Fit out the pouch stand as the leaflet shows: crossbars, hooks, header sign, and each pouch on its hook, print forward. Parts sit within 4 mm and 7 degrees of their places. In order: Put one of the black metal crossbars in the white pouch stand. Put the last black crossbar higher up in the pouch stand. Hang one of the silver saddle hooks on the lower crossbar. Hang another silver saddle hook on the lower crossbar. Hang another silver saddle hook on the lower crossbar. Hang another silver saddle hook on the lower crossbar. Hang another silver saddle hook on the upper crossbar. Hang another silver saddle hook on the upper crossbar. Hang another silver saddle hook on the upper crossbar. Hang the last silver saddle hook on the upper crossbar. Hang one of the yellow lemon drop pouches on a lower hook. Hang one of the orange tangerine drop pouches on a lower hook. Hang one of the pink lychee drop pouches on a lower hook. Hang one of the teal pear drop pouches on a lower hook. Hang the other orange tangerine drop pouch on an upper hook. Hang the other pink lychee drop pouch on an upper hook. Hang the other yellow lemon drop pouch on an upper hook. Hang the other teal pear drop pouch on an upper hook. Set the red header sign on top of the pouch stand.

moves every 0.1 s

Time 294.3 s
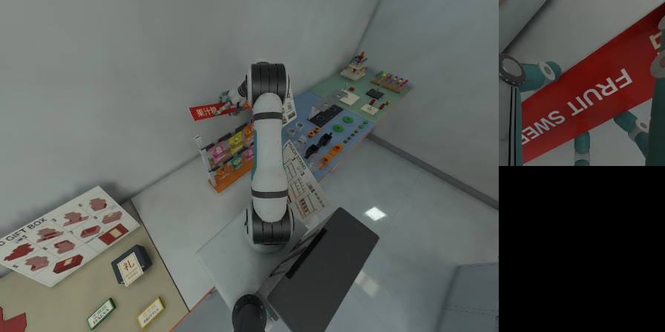C555 R470644458436572527459438567071t500455647i604466637m525535646r475535646l396465637e512556349

R509439512521497513500
R508450510519497509500
R505464507515498506500
R503481504509499503500m494479493r506480494
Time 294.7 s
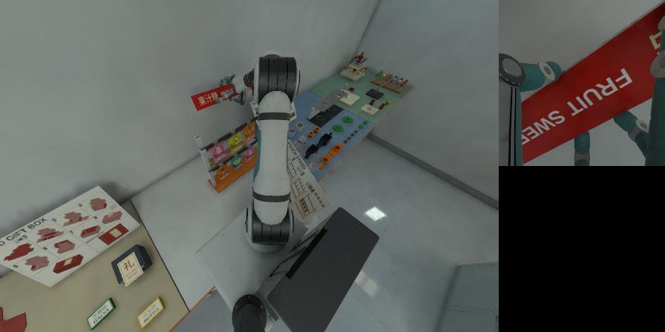C555 R473626462427556540465420549071t500455647i604466637m525535646r475535646l396465637e516551343

hold
hold
R500499498
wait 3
R500498497m495479493r505480494
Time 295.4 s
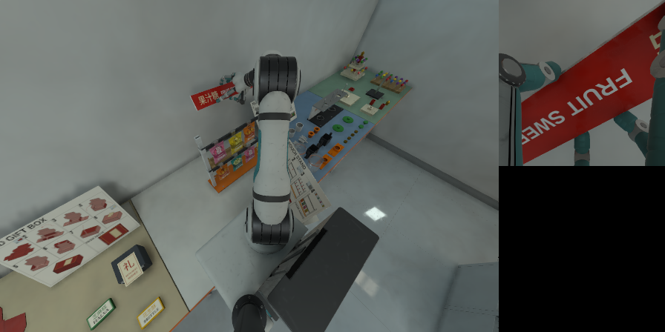C555 R473624463427554541466418546071t500455647i604466637m525535646r475535646l396465637e516550343

hold
hold
hold
hold
R500499499 B495504500
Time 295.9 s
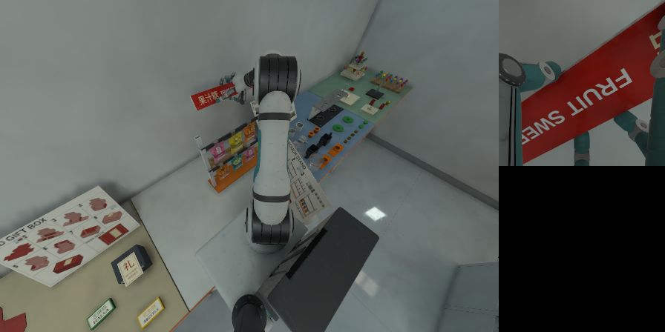C555 R473624462427554541466418546071t500455647i604466637m525535646r475535646l396465637e516550342

B485511499
B475520499
Rm496479494 B466527499
B459532499
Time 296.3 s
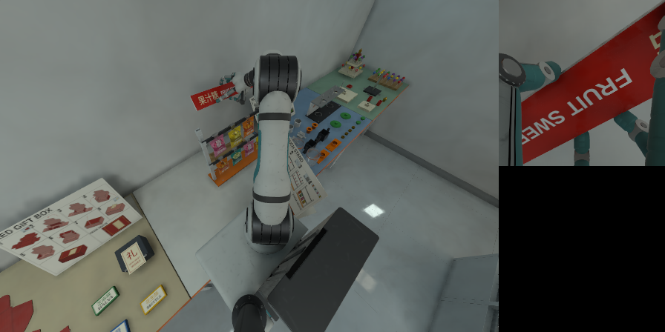C555 R473624461427554541466418546071t500455647i604466637m526535646r475535646l396465637e516549344

B454535498
B453536498
B453536498
B456534499
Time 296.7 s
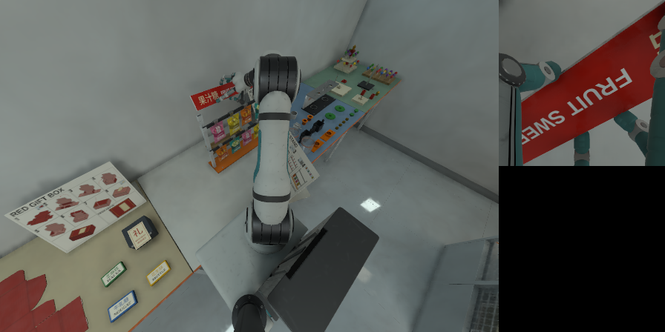C555 R473624463427554541466418546071t500455647i604466637m526535646r475535646l396465637e516550343

B462530499
Rt500527490r504480495 B470524499
B478516499
B488508500
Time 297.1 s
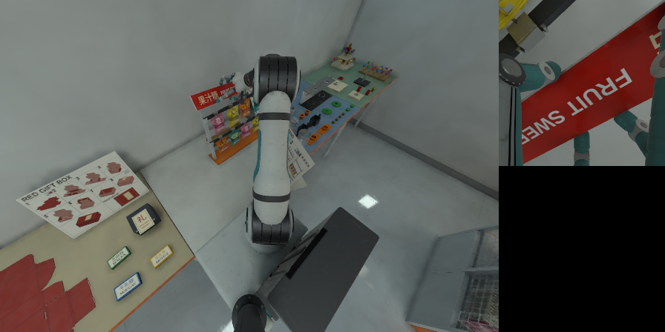C555 R473624463427554542466418546071t500455647i604466637m526535646r475535646l396465637e517550344

hold
hold
hold
hold
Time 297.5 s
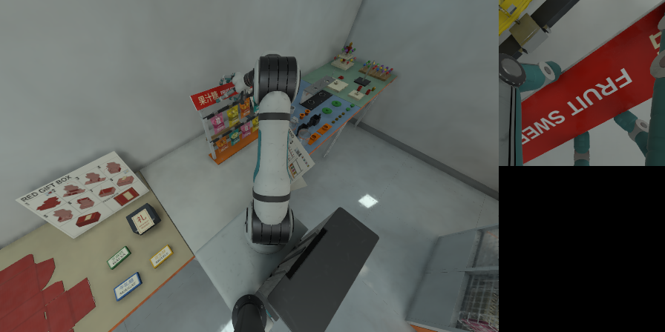C555 R473625462427554541466418547071t500455647i604466637m526535646r475535646l396465637e516550342

hold
R504488500507500501500
R507477504514501502500
R513466508519507503500
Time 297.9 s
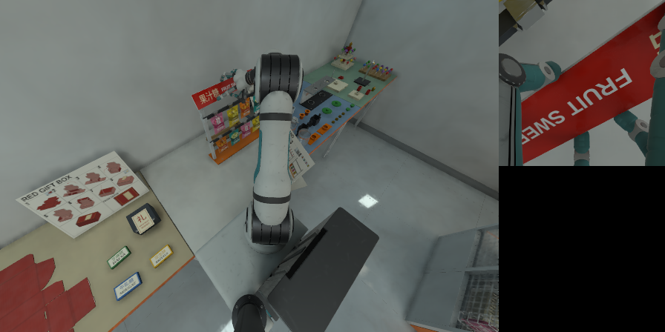C555 R475618464427547549468412536071t500455647i604466637m526535646r475535647l396465637e517548341

R516462511521512504500
R515477509517513504500m497478494r503480494
R511497507510512503500
R506508504504507502500
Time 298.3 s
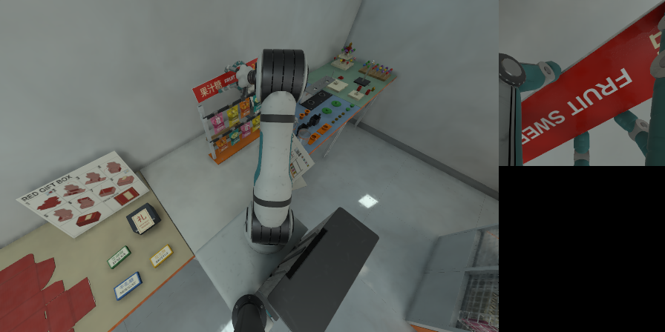C555 R480610469435532569477405522071t500455647i604466637m526535646r474535646l396465637e517544336

R502509501
R501505498
hold
R500498498
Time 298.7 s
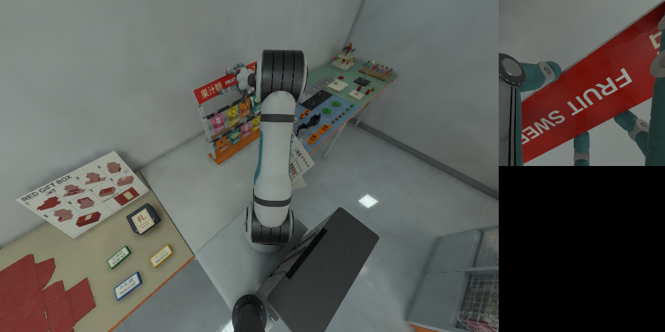C555 R481613470436531570478405521071t500455647i604466637m526535646r474535646l396465637e517545336

hold
hold
hold
hold
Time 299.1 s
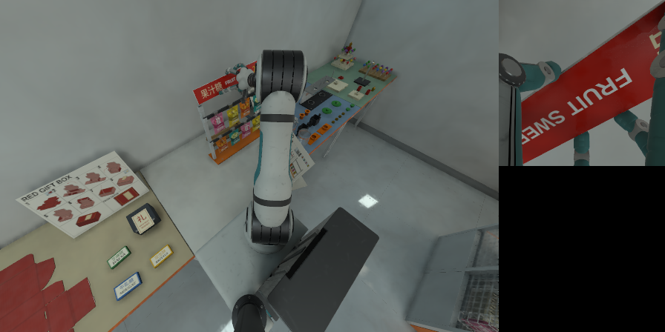C555 R481613470436531570478405521071t500455647i604466637m526535646r474535646l396465637e517545336

R500499498
R500502499501500501500
R500504499
R501505499501501501500
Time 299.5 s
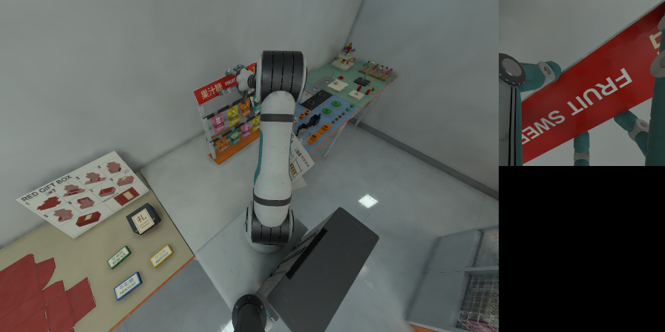C555 R481615470436529571479404520071t500455647i604466637m526535646r474535646l396465637e517545337

R501504499501501502500
R500505499
R500505499
R500504498
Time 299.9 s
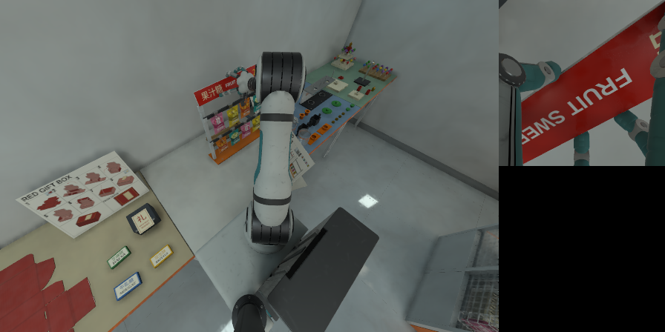C555 R481617470436528571480404520071t500455647i604466637m526535646r474535646l396465637e517546338

R498501496
R497499495
R497499496
R499501497499500501500
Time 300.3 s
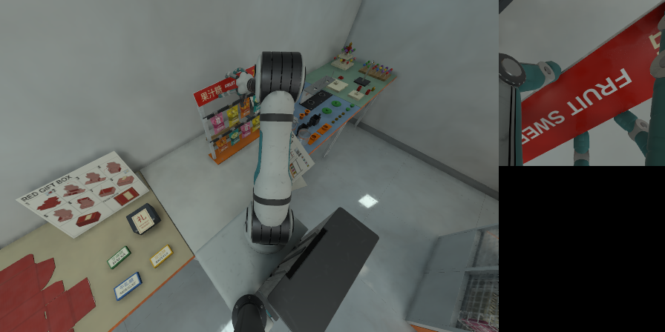C555 R480618469436528571480404520071t500455647i603466637m526534646r474535646l396465637e517546338

R499503499499500502500
R498502500500500502500
R498503500503500503500
R500503499507500506500
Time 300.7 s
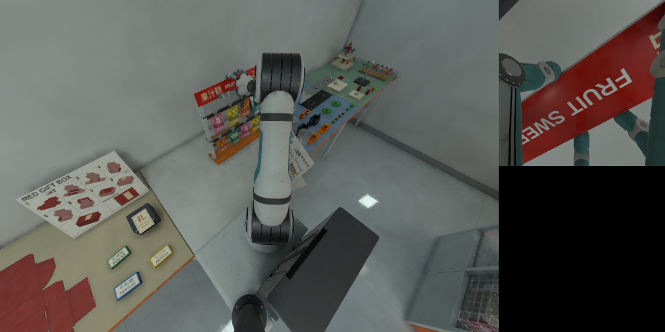C555 R480619470434524572484403518071t500455647i604466637m526534646r474535646l396465637e517547340

R501505498508500508500
R501506498508500508500
R501506499508500507500
R501506499507500507500
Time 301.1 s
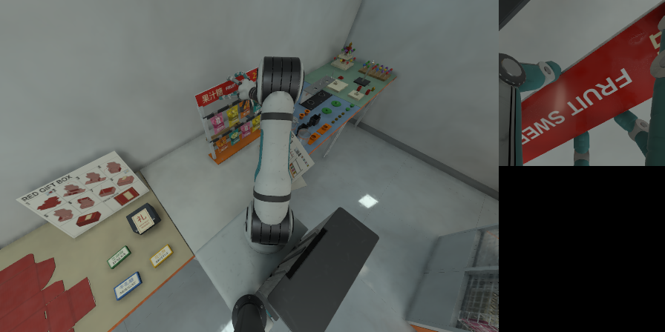C555 R481621469433509573494400507071t500455647i604466637m526534646r474535646l396465637e518550343

R501506499507500506500
R501505499506500506500r502480495
R501505499506500506500
R500505499505500505500
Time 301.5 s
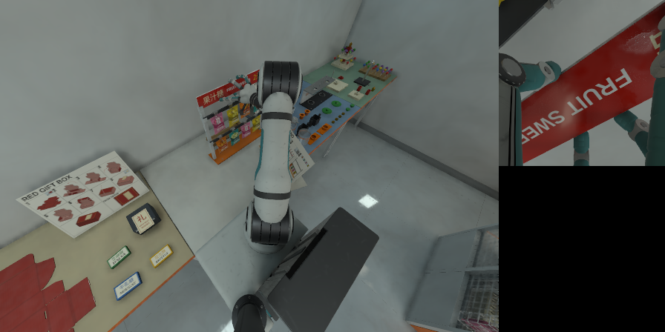C555 R482623468432498574502400499072t500455647i604466637m526535646r474535647l396465637e519554347

R500505498504500503500
R500504499503500502500
hold
hold
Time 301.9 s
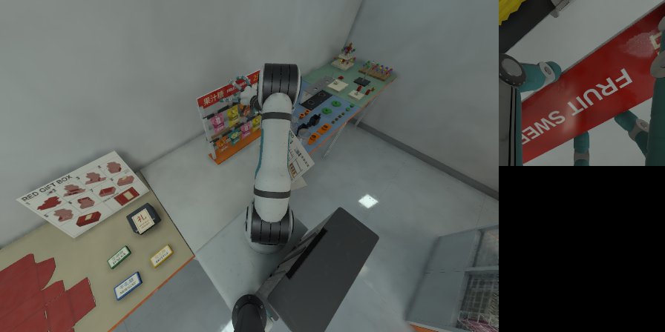C555 R482624468432494573504400496072t500455647i604466637m526535647r474535647l396466637e519556349

hold
R500499499
hold
hold
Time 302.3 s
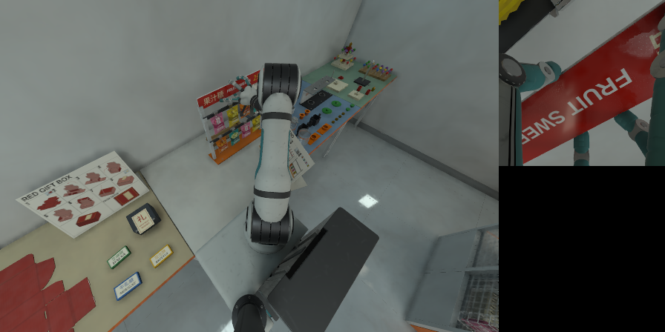C555 R482624468432494573504400496072t500455647i603466637m526535647r474535647l396466637e520556349

hold
R500499499
hold
hold
hold
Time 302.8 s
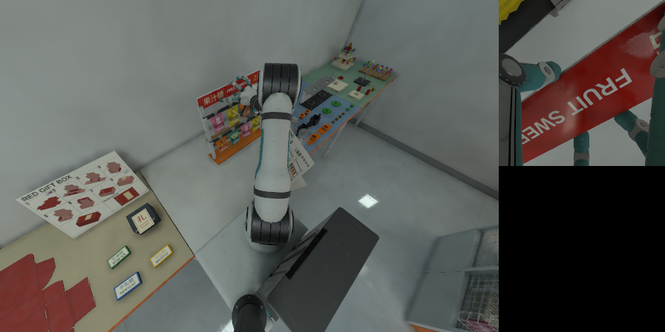C555 R482624468432494573504400496072t500455647i603466637m526535647r474535647l396466637e520556349

Rt500521493i499500501m494486496r506487496l502501502
Rt500507498m499494499r501495499l501500501
Rt500499500i500501500m501500500r499500500l501500500
Ri499500500m501500500r499500500l500499500
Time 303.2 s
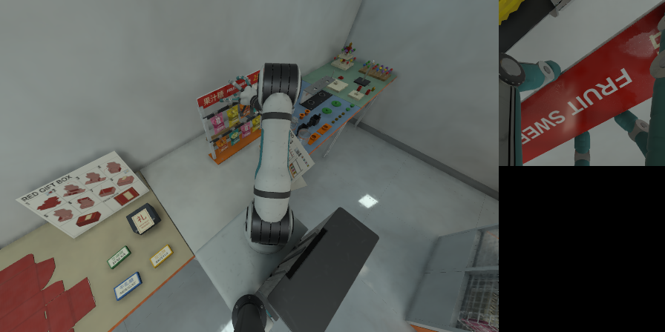C555 R482624468432494573504400496074t500454647i604466637m526536647r474536647l396466637e520556349

Rm501500500r499500500l500500501
Rt500499500i501500500m501500500r499500500l499500500
Rt500497500m503502500r497502500l501500501
Rt500493500i505499496m505506500r494506500l499500499
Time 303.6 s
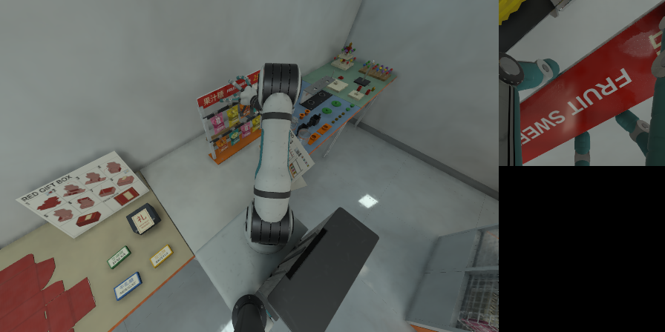C555 R482624467432494573504400496077t500452647i603466637m527537647r474537647l395466636e520556349

Rt500495500i507498494m505506500l498500498
Rt500498500i508497493m502504500r498503500l497499497
R501499498i505498495m500501500l494498495
R504500495t500501500l492498493
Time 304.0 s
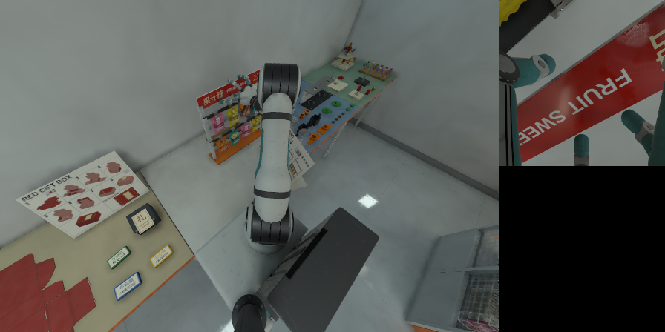C555 R482624467432494573505400496089t500447647i611464631m531543647r469542647l392465633e520556349

R508502491i501500499l495499496
R516502481500500501500
R526503473498499502500t500502500i501500499m499498500r501498500
R537507470489494507500t500505500m497496500r503496500
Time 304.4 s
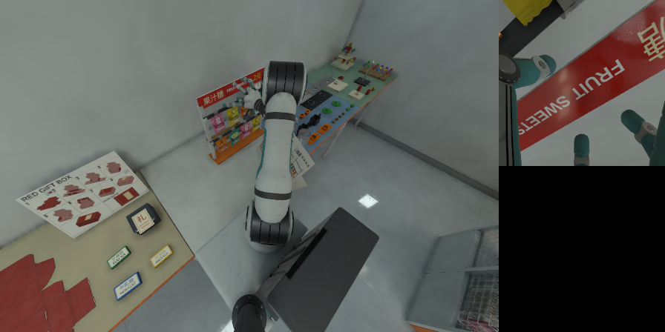C555 R489625461432494573506400497088t500448647i612464629m530542647r469542647l387464629e523554346

R544512471478488513500t500508500m495493500r505493500
R546516475471486515500t500510500m494491500r507492500
R543517480467487515500t500511500m493491500r507491500
R540516482465488512500t500511500m493491500r507491500
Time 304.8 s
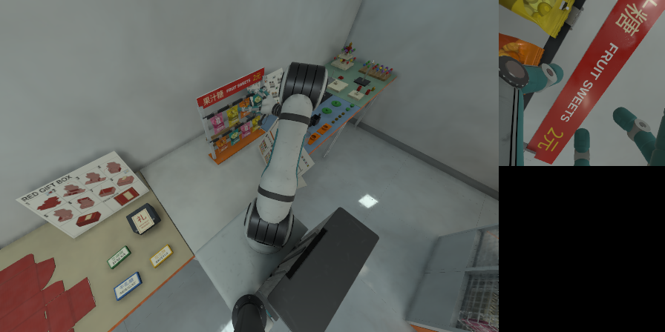C555 R505631451422503563521407531069t500458647i613464629m525535647r475535647l387464629e535555345

R539516482464490509500t500511500m493491500r507490500
R538516483462493506500t500511500m493490500r507490500
R537515484461496504500t500506499r505493499
R537515484462499501500t500507497i498500502m496494497r504494497l501500501
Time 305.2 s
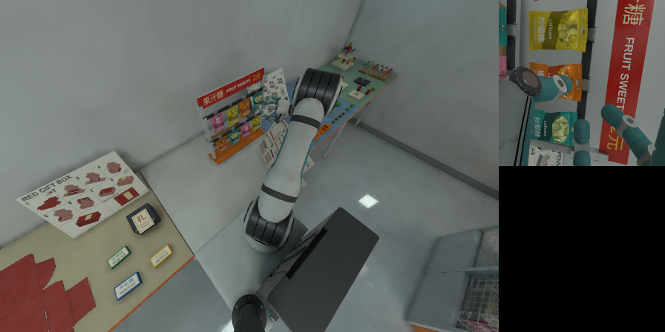C555 R523640442413525544525447581039t500473647i613464629m516523647r484523647l387464629e544559344

R536514484462502497500t500502500i500499500m499498500r501498500l500499500
R535514485463505493500t500502501i501500500m499499500r501499500
R534514487464508490500t500506497i498501502m495494497r504494497l501500501
R533514487465510488500t500500501i500501500m499499500r501499500l499500499
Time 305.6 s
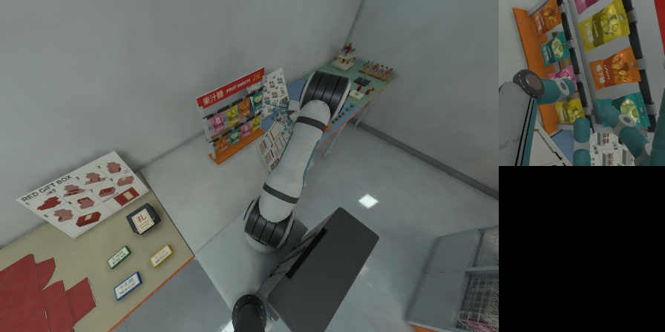C555 R538647436419551528530494595030t500477646i612463630m514519646r486519646l388463630e548559343

R532514488466513486500t500502500m499499500r501499500l499500499
R532514488468515484500t500509496i500500499m496494497r504495497l501501501
R531514488470517482500t500501500i503499497m501500500r500501500l499500499
R531515488472519481500t500496502i502499498m502502502r499502502l497499497
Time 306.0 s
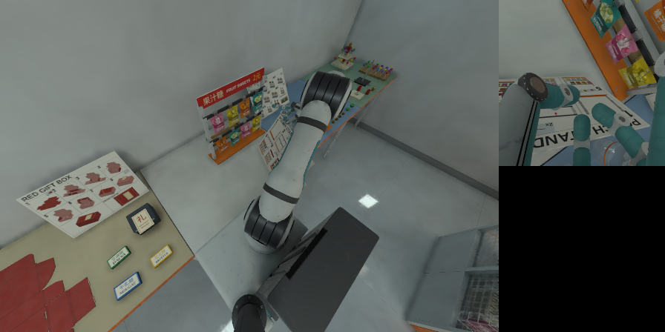C555 R553654430438577513552529580020t500483643i608465634m511515644r489516644l390464632e548559343

R530515488474521481500t500494503i502499498
R530516488476523480500i503499498m501502501l497499497
R529516489478523480500i504499496
R524514491483519483500
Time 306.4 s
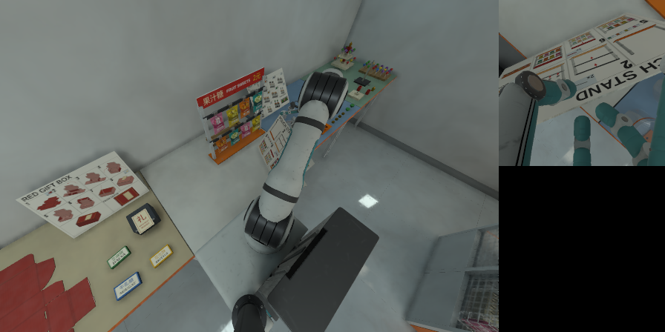C555 R568662425464593497583533545030t500477646i610465632m513518646r487519647l388464630e547561345

R516510494489514488500i503499497
R507505496494508493500
hold
hold
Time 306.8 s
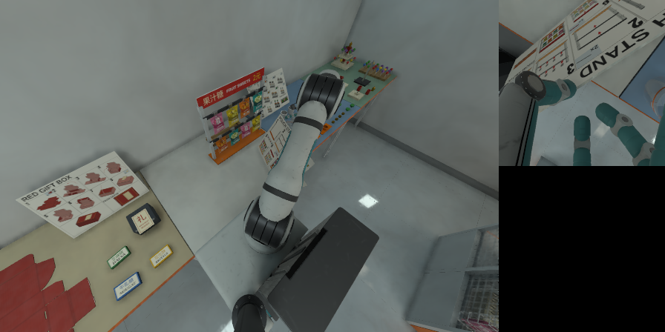C555 R573665423474596491591527530030t500477646i613464629m513519646r487519647l388464630e547562346

hold
R500499499
hold
R498503498
